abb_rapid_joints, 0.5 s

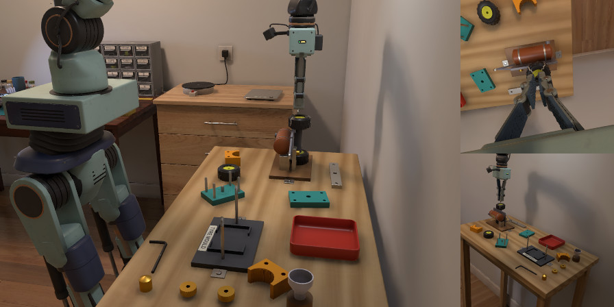R joints 3 40 30 89 -22 57 -156, 553 164 180, 0 0 -100, -15 99 0, 8. Torso joints 442. Base. Camera 664 -919 430, -25 91 -34, 97 26 -1
MoveAbsJ [3.0,39.9,29.9,88.8,-22.4,57.2,-155.6], vmax, fine, tool0;
g_MoveTo 8.0;
Set_torso [441.5];
Set_base [0.0,0.0,0.0];

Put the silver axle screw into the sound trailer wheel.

MoveAbsJ [12.7,25.8,32.5,109.9,-17.8,49.4,-156.8], vmax, fine, tool0;
g_MoveTo 6.9;
Set_base [-0.1,0.1,0.0];
